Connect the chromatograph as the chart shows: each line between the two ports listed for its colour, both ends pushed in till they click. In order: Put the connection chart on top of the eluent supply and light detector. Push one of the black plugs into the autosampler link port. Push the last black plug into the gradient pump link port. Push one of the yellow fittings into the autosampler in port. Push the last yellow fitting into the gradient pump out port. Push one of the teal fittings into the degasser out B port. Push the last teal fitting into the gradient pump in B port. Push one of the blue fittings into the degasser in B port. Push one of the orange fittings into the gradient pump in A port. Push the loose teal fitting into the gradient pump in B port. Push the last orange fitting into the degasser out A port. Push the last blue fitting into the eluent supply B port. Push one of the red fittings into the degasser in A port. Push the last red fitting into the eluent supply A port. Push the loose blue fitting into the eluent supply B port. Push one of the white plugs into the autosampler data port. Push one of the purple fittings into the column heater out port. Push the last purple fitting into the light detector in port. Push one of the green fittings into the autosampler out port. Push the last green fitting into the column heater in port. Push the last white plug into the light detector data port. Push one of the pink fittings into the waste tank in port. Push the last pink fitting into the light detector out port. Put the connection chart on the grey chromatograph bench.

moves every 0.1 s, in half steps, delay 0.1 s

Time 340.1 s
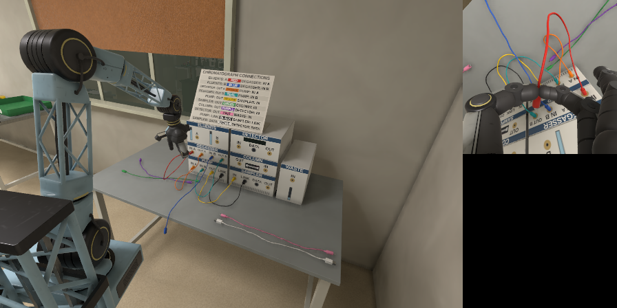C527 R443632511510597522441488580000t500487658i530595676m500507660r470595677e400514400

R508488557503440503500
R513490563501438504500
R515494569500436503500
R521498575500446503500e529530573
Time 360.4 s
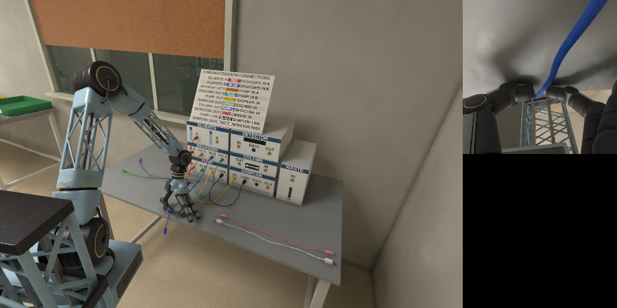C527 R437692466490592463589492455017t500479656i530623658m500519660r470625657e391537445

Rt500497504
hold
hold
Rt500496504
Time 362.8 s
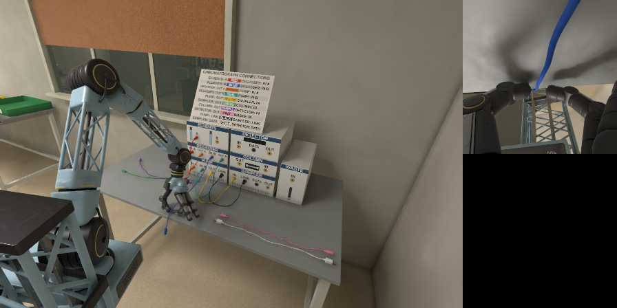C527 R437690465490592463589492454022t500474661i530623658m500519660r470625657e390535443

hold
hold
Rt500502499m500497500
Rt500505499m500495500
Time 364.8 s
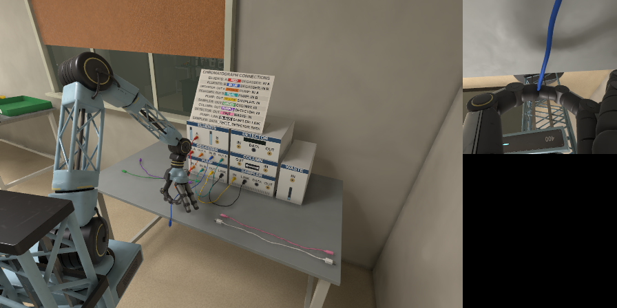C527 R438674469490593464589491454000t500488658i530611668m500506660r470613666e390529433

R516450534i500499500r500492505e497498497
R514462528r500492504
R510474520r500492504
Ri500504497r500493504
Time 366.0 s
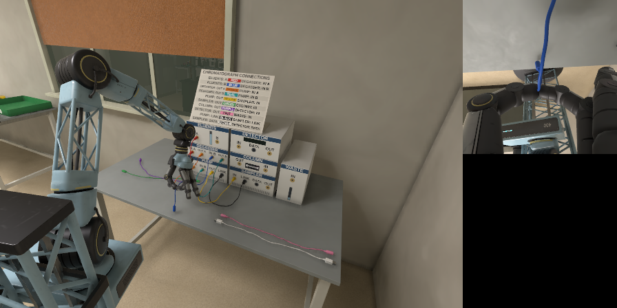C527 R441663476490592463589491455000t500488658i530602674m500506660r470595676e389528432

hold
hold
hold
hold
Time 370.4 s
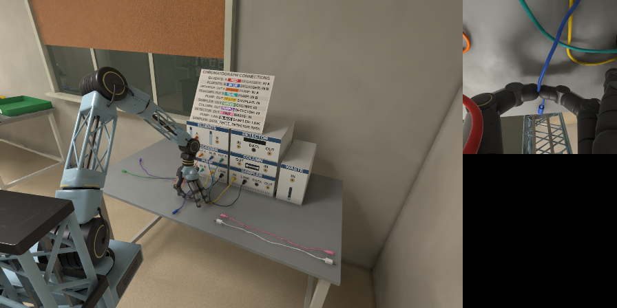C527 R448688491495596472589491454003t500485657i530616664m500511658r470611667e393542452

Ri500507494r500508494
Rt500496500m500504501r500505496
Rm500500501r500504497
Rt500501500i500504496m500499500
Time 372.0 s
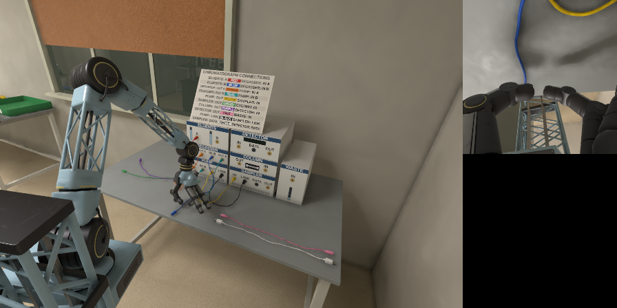C527 R447683471494595470588491454013t500480657i530623658m500516659r470624658e392533440

R462496490487506506500i500503497
R477498499491504505500i500503497
Ri500503497
R500500500
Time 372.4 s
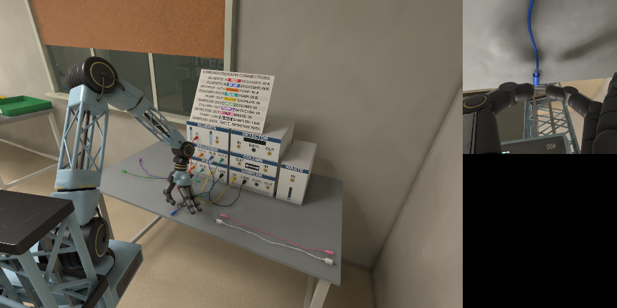C527 R440683469489592463587491451017t500479658i530619662m500519660r470625657e390534441

Ri500503497
Ri500503497
R500510500i500503497
R500524500
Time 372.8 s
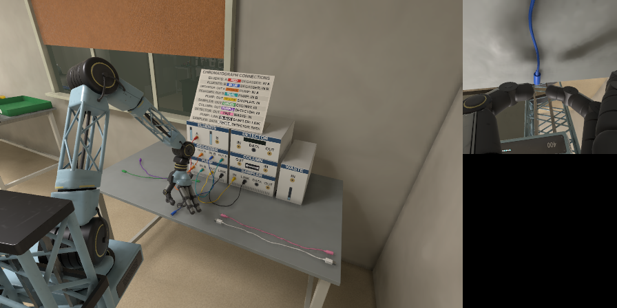C527 R440683469489592463587491451017t500479658i530616664m500519660r470625657e391535442

R500534500i500505496
R499538498i500506495
R499534498i500505496
R500526500i500505496
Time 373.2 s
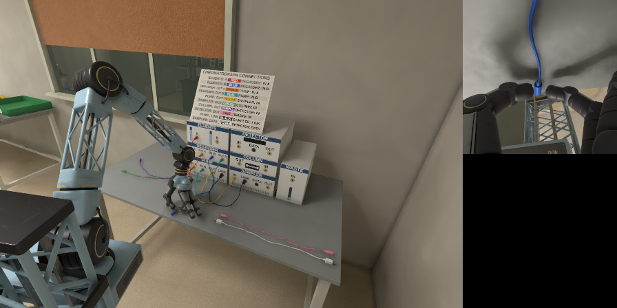C527 R440691469489592463587491451017t500479658i530619662m500519660r470625657e391539447

R500514500501500502500i500505496
Ri500505496
hold
hold
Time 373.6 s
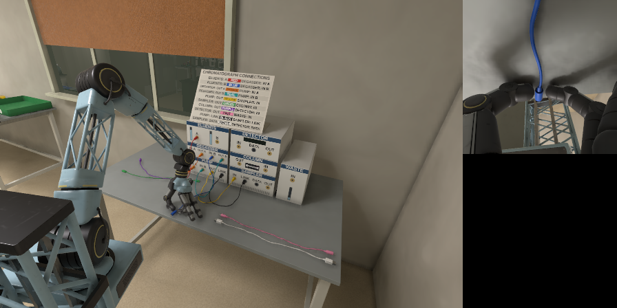C527 R440692469488592464587492451016t500479657i530624658m500519660r470625657e392539448

Rt500501501m500498500
R502506499t500503501m500495500
hold
R502506499499500498500t500503501m500495500
Rm500495500
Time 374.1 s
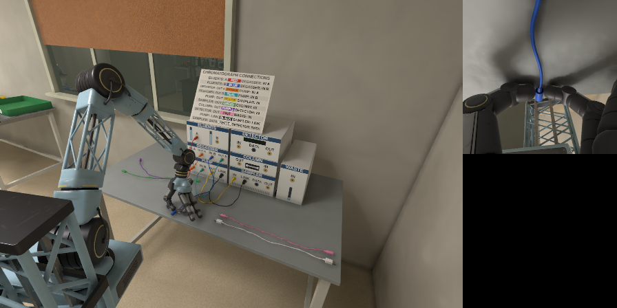C527 R440692470488592464587492451009t500482656i530623659m500515660r470625657e392539448

R502504499t500502502m500495500
Rt500498501m500498499
Rt500504498i500499501m500489493r500496503
Rt500510494i500496504m500481487r500493506
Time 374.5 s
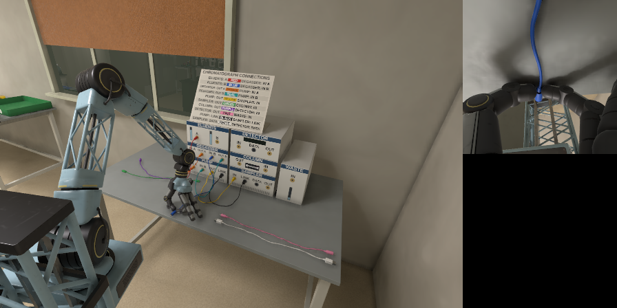C527 R440692470488592464587492451007t500483657i530623659m500512660r470625657e392539448

Rt500514492i500492507m500476483r500493506
Ri500491507r500492506
Rt500515493m500475483r500492506
R500502500i500492506r500492506
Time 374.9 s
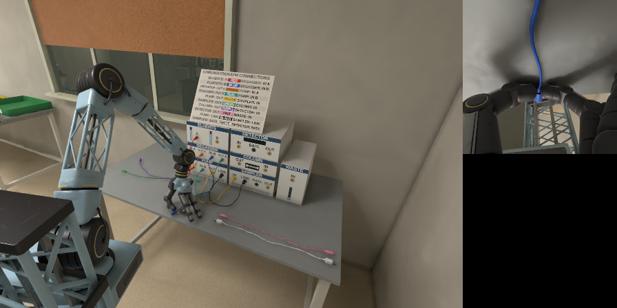C527 R440692469489592464587492451006t500483656i530619662m500512660r470615665e392539448

R500496500t500515492i500492506r500492505
R499488498i500492506m500474482r500492505
R499480498i500492506r500493504
R500476500i500492505m500475482r500492504
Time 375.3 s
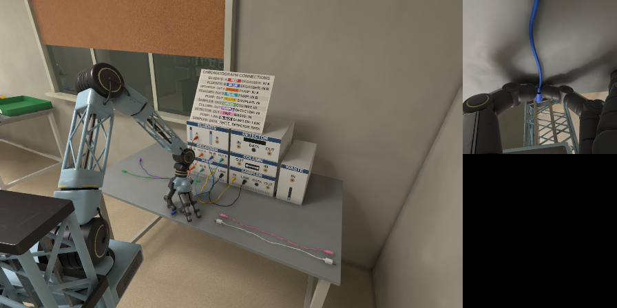C527 R440690469489592463587491451006t500483657i530613667m500512661r470606671e391538446

R500474500t500511493i500494504m500480486r500493504
R500470500t500508495i500494504m500485490r500492504
R500464500t500506496i500494503m500487492r500494503
R500466500i500498501r500497501
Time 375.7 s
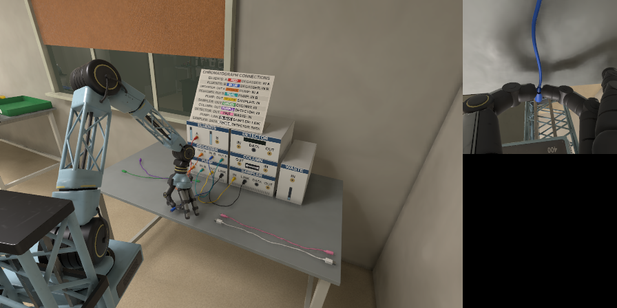C527 R440684469489592464587492451006t500483657i530605672m500512661r470597676e391534442

R500478500r500499500
Ri500498501r500499500
Ri500498501
hold
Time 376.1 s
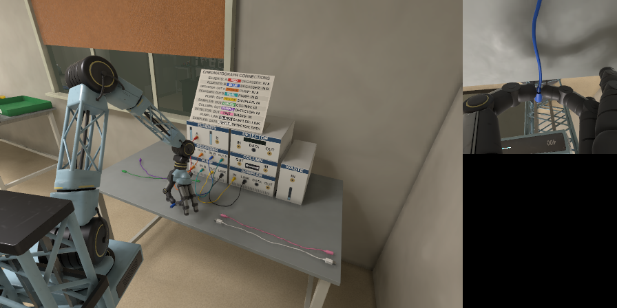C527 R440681469488592464587492451006t500483657i530602674m500512661r470594677e391533440

R501504502
R502520506i500499500r500501500
R504534510
R505544512i500498501
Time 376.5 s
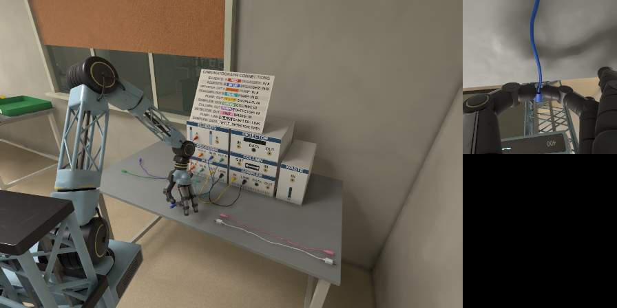C527 R440683470488592463587492451006t500483657i530600674m500512661r470594677e391536443

R505542509i500497501
R503534503t500508496m500486492
R500524500t500510495i500497501m500484490
Rt500511494i500494503m500481487
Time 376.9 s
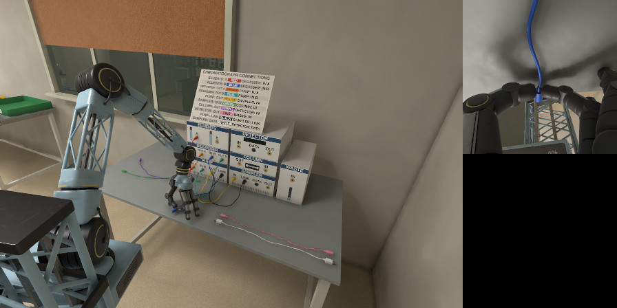C527 R441690472490592463586489451006t500483657i530602673m500512661r470595677e390540448

Rt500513492m500478485
Rt500514491m500476483
R503510497t500515491m500475482
Rt500510494i500495502m500483489
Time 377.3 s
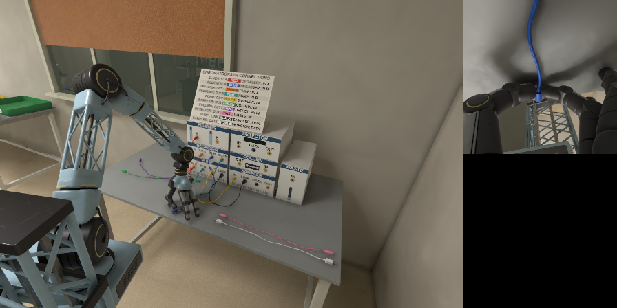C527 R441691472493592462586487451006t500483658i530602673m500512661r470595677e389540448

Rt500502499i500499501m500496498
Rt500499500i500501500m500501500
hold
Rt500499500i500499501m500502500
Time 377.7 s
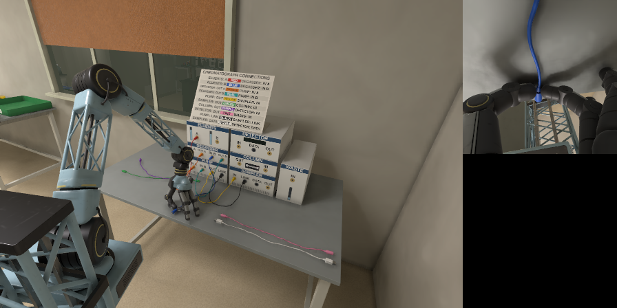C527 R441691472492592462586487451006t500482658i530604672m500512661r470595677e389540449

Rt500498500m500502500
Rt500496500i500497501m500504500
Rt500495500i500506497m500507500r500512493
Rt500497500i500508495r500517491
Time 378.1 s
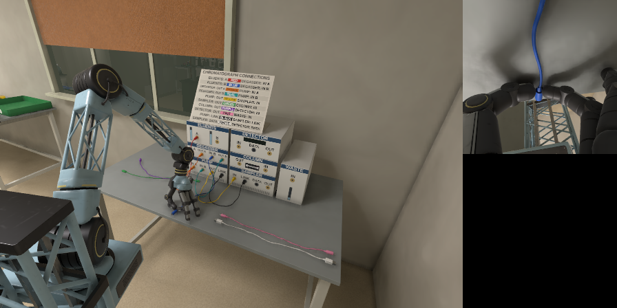C527 R441691472492592463586487451012t500480658i530604671m500515661r470595677e390540449

Rt500499500i500518487m500503500r500517490
Ri500516487r500516489
R502504499i500514488r500512491
Ri500505496r500510492
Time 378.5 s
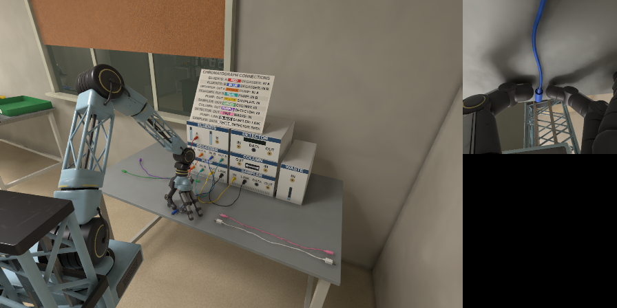C527 R441692472489592463587491451018t500478657i530623658m500519661r470617664e392540449

Rt500500502i500500501
Rm500500499r500502498
R501504502r500502498
R503506503
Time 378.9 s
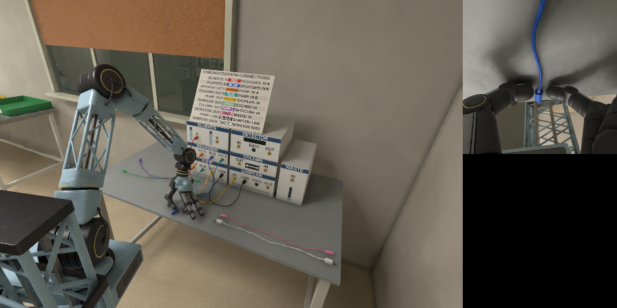C527 R441692472488592464587492451017t500479657i530625657m500519660r470622659e393540449

Rt500499502r500503497
hold
R502506499
Rt500498503r500504496
hold
Rt500497503
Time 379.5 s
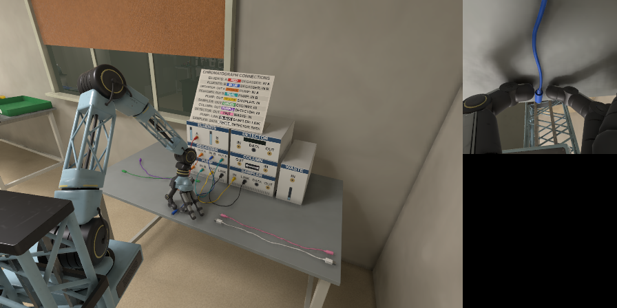C527 R441692472488592464587492451016t500480657i530625657m500519660r470622659e393540449

hold
R498506494t500497503
R496506493
Rt500496503
R498506494
hold
Rt500496504
Rt500500502m500498500r500503497
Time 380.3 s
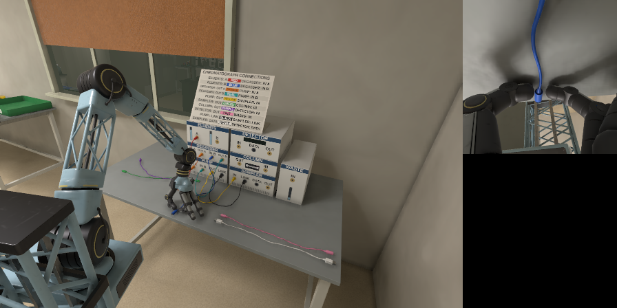C527 R441692472488593464587492451017t500479657i530625657m500519660r470622659e393540448

R496508493t500504501m500495500
R495508491
Rt500503501m500495500r500503497
R499502496m500495500
R500496497t500498502m500499500
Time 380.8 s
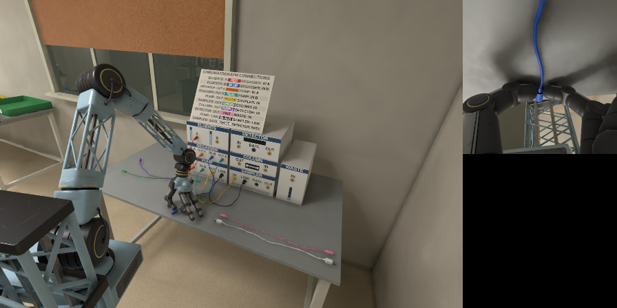C527 R440692471488592464587492451007t500484656i530625657m500514660r470621660e392539448

R500488497t500501499i500498502m500494496r500503498
R500480500t500507495i500493506m500485490r500499500
R500476500t500510494i500493506m500483490r500494505
R500474500t500507496i500492506m500489495r500492506
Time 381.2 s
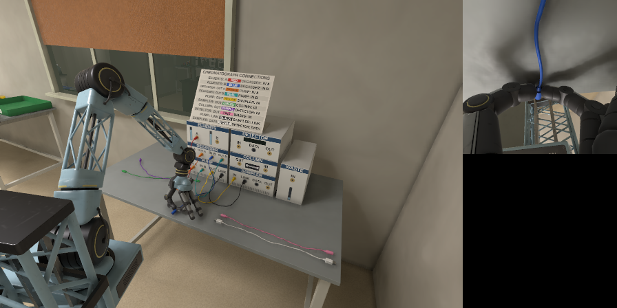C527 R440689471488592464587492451005t500483657i530621660m500511658r470620661e392538446

R500470500i500492506r500492506
R500464500i500492506r500492506
R500464500i500492505m500490495r500492505
R500478500i500492505r500492505e491492489
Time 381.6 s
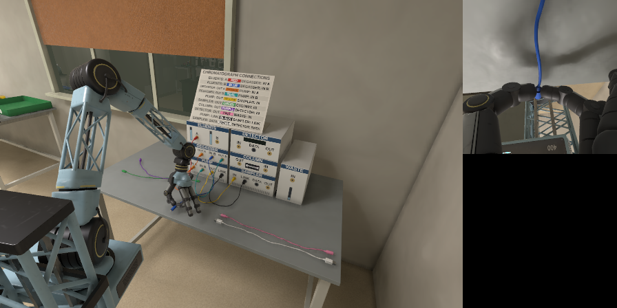C527 R440682470488592464587492451005t500483658i530611668m500511659r470611668e391534441

Ri500492505
Ri500492505r500494503
hold
R502504499r500495503
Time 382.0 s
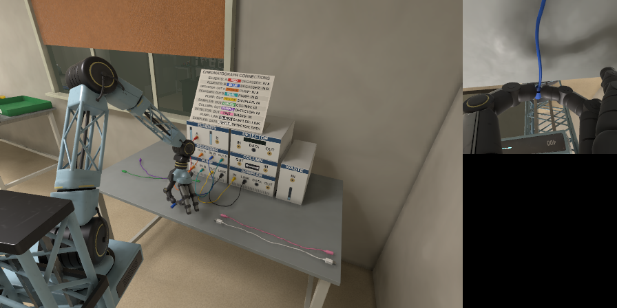C527 R440681470488592463587492451005t500483658i530601674m500511659r470602673e390534441

R500520500r500495502
R500534500
R500540500
R501540502r500498501
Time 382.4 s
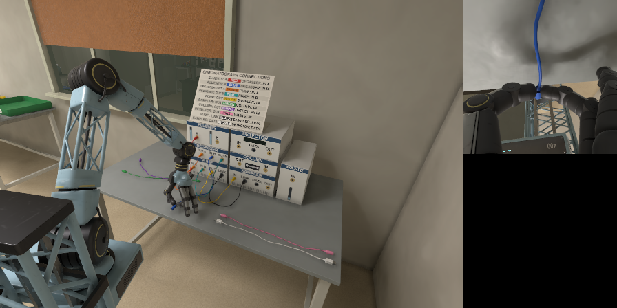C527 R440686470488592463587492451005t500483658i530599675m500511659r470596675e391537445

R501532502
R500522500t500508495
R502516499t500509495m500487493
Rt500511494m500484491
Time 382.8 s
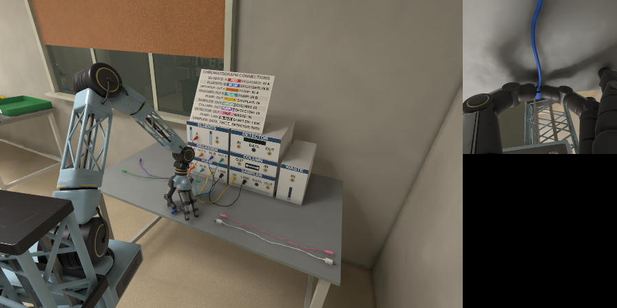C527 R440690471491592463586489451005t500483658i530602673m500511659r470595676e389539448

Rt500512493m500482489
Rt500514491m500479486
Rt500510494i500498501m500486492
R504508499t500502498i500499500m500497498
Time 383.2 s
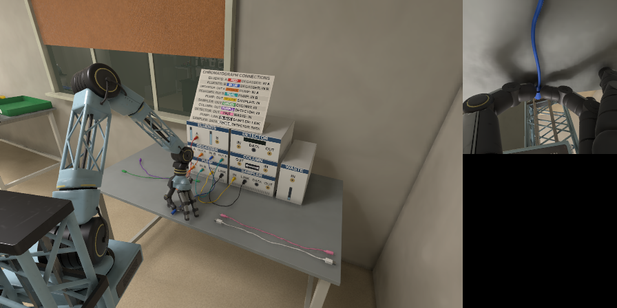C527 R440691471492592462586488451005t500483659i530602673m500510659r470595676e389539448

Rt500500499i500500501m500501500
Rt500499499i500500501
R504508499i500498501m500502500
Rt500498500i500494503m500502500
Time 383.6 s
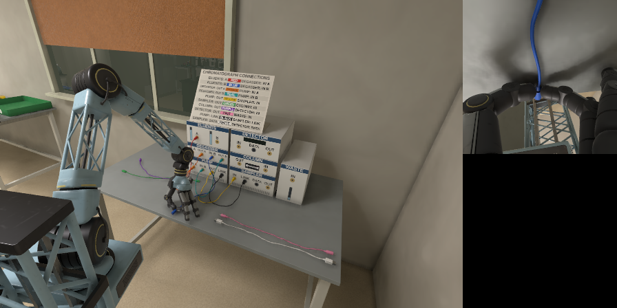C527 R440691471491592463586488451006t500482658i530606671m500511659r470595676e389540448

Rt500496500i500491505m500504500
Rt500496500i500506496m500507500r500512494
Ri500512491m500506501r500517491
Rt500499500i500518486r500520487
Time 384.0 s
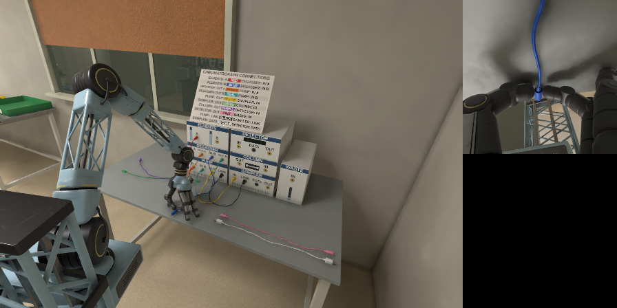C527 R440691471492592463586488451015t500479658i530605672m500517659r470601673e389540448

R502506499i500516487r500515489
R500506500i500518484r500513490
R500508500i500515485
Ri500510491r500505496
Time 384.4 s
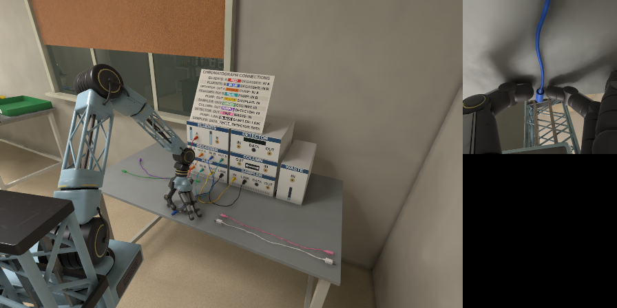C527 R440692471489592463587491451017t500479657i530620661m500519660r470621660e391540449

Rt500499502i500503497
hold
Rt500499503
Ri500502498
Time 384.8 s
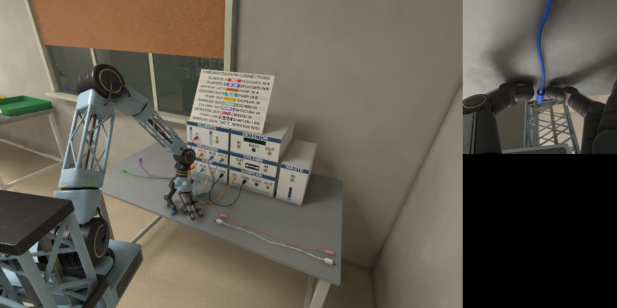C527 R440692471488592464587492451016t500479656i530622659m500519660r470624658e392540449

Rt500498503
R502506499t500501502m500498500
R502508496t500504501m500495500
R502508493
Rm500495500
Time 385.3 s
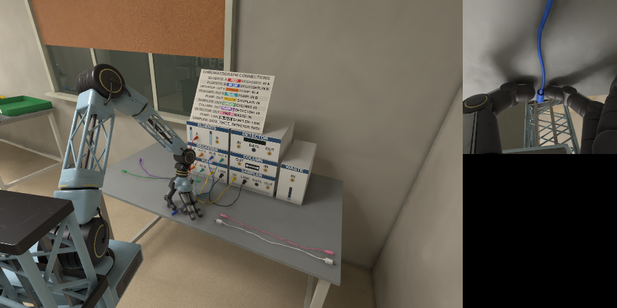C527 R440692471488592464587492451009t500483656i530622660m500515660r470624657e392540448

R502504496t500502502m500495500
R500496497m500495500
R500488497t500499502m500495500
R502480499t500499500m500499499
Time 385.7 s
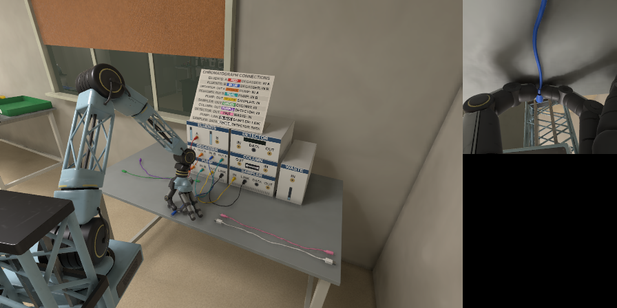C527 R440691470488592464587492451003t500484658i530622660m500510660r470624657e392539448

R500476500t500507496i500501499m500489493r500497503
R500474500t500513493i500497502m500481488r500493506
R500470500t500500501i500498502m500502502r500497502
R501464502t500501502i500506495m500501503r500503497
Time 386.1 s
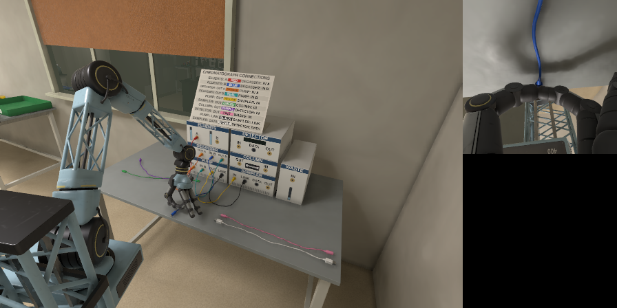C527 R441686470488592464587492451000t500487657i530616664m500505658r470619662e391536444

R500464500t500504501m500501502
R500480500t500505500
R500494500t500505497i500502498m500493496r500500501
Rt500510493i500497502m500483489r500493505
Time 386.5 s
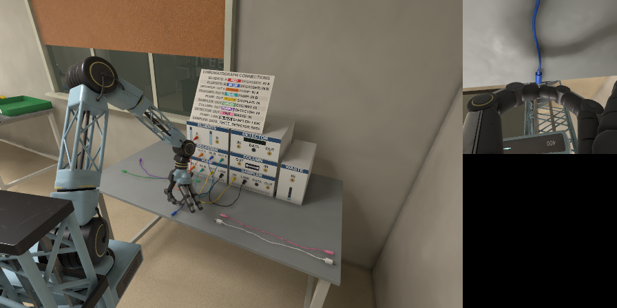C527 R441681470488592464587492451000t500488658i530623658m500508660r470624657e390534441

Rt500515489i500493506m500475482
Rt500514490i500496503m500477484r500496503
Rt500507494i500502498m500487490
Rt500496499i500505496m500504498r500508493
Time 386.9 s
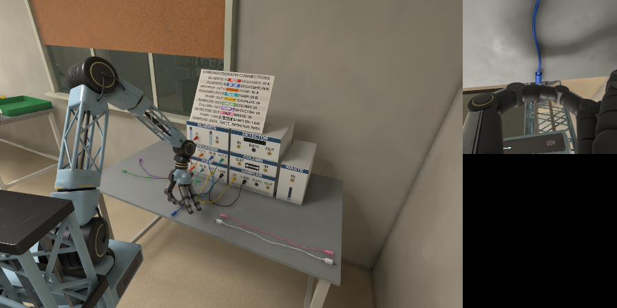C527 R441681470488592463587492451000t500489657i530614666m500506659r470613666e390534441

Rt500490501i500510491m500513501r500508494
Rt500490502i500509492m500513502
Rt500493501i500505496
Ri500505496r500505496
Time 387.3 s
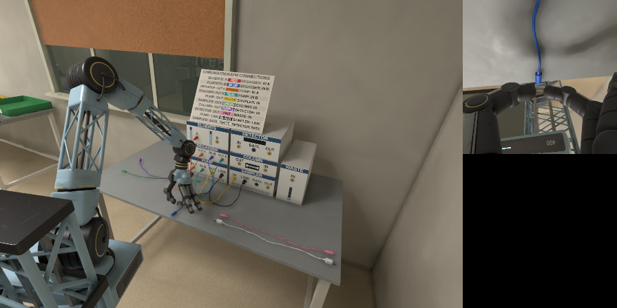C527 R441681470488592463587492451015t500480658i530620661m500518660r470619662e390534441

Ri500505496r500505496
R499504498r500505496
R499520496500498500500
R500536494
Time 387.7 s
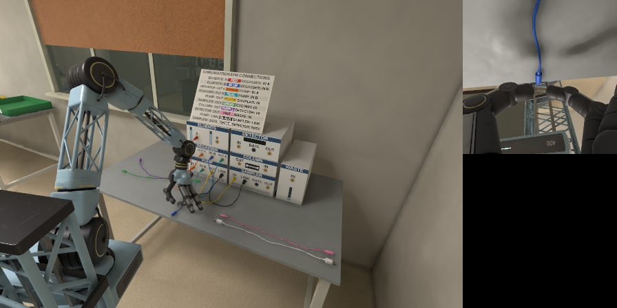C527 R440682470489592463587492452017t500479657i530624657m500519660r470624658e390534442

R500544494
R500542494500498500500
R500534497
R500524497
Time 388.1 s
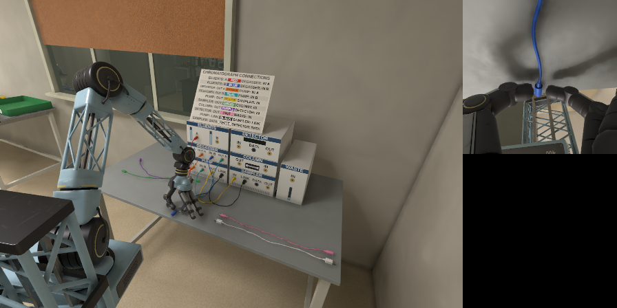C527 R440691469489592463588492453018t500479657i530625657m500519660r470625657e391539447

R500512500
hold
Rt500499502
R502504499
Rt500501502m500498500
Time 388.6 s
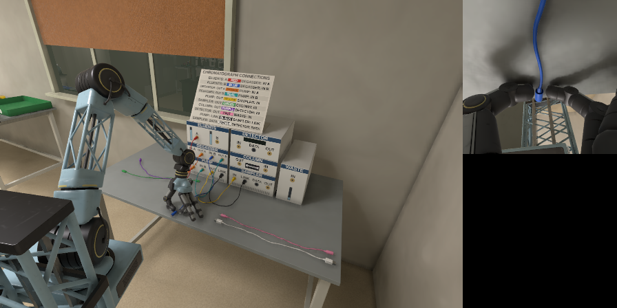C527 R440692469489592463588492453017t500479656i530625657m500519660r470625657e392539448

R502506499t500503502m500495500
hold
Rt500503501m500495500
R502504499t500502502m500495500
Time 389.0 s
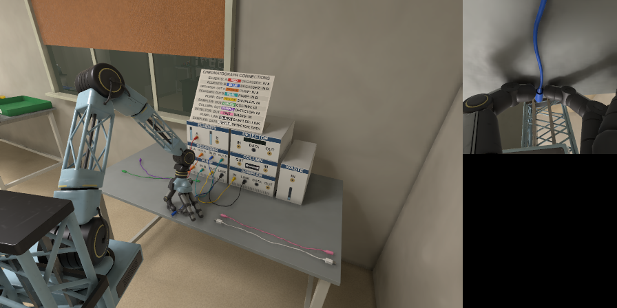C527 R440692469489592463588492453009t500483656i530625657m500514660r470625657e392539448

R502496499t500502502m500495500
R502486499t500498501m500499499
R502480499t500504497i500496503m500490494r500497503
R500476500t500508494i500493506m500485490r500493506
